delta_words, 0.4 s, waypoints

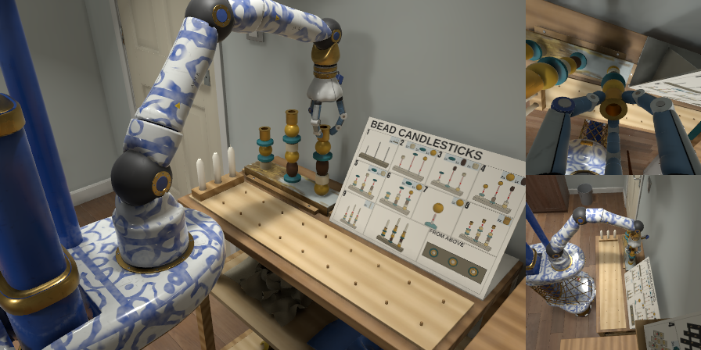R 147 455 1095, 0 100 0, 47 0 -88, 28, tips 0 -22 146, 19 12 146, -19 11 146. Base. Camera 688, -2 47 88, 100 4 0

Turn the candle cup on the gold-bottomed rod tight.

R left 1 up 1 cw 52 close 14t500508497i490494496m510494496 B500500500
